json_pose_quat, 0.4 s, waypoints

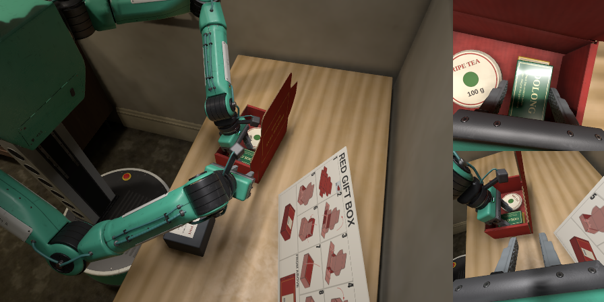R 692 45 209, 3 73 -68, 100 -5 -1, 35. L 622 214 39, 34 -1 -94, -5 -100 0, 68. Base. Camera 891 -355 905, -31 52 -80, 91 41 -8
{"right": {"position": [0.692, 0.045, 0.209], "rotation": [0.279, -0.665, -0.630, -0.288], "gripper": 0.035}, "left": {"position": [0.622, 0.214, 0.039], "rotation": [0.002, 0.985, -0.024, 0.172], "gripper": 0.068}, "base": [0.000, 0.000, 0.000]}

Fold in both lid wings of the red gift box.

{"right": {"position": [0.692, 0.045, 0.210], "rotation": [0.277, -0.667, -0.628, -0.290]}, "left": {"position": [0.628, 0.240, 0.125], "rotation": [0.023, 0.978, -0.109, 0.179], "gripper": 0.059}, "base": [0.000, 0.000, 0.001]}
